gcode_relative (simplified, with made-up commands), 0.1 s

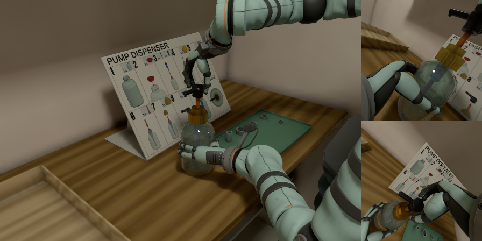R 486 48 238, -1 -1 -100, 97 -24 -1, 44, tips 13 11 104, 20 67 105, 5 67 105. L 479 60 79, 79 -56 -24, -58 -81 0, 81, tips 13 13 102, 19 -82 106, 3 -82 106. Base. Camera 44 629 513, 58 -68 -45, -76 -64 -2

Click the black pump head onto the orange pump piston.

T1 G91 G1 X-0.2 Y0.3 Z5.1
T2 G91 G1 X0.0 Y0.0 Z0.0 A0.0 B0.0 C0.0 S67.6
